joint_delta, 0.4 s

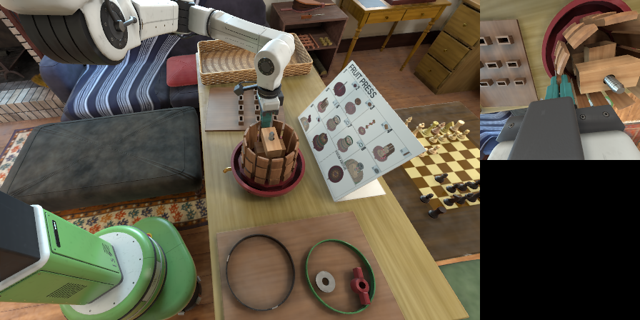R joints -51 73 102 113 -69 -86 -39, 695 -59 173, 0 0 -100, -44 -90 0, 8. Torso joints 551. Base. Camera 330 -452 705, 32 48 -82, 82 -57 -1

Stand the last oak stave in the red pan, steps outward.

R500501499500498499500518 B500500500
